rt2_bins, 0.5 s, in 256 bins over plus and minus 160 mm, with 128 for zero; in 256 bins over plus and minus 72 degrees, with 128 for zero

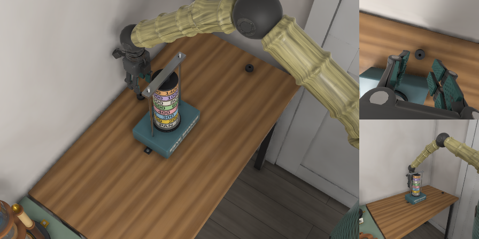R 882 -452 105, 0 0 -100, -34 -94 0, 49. Camera 444 425 1458, 16 -49 -86, -95 -32 0

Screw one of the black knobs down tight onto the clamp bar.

0 130 127 99 128 128 121 143
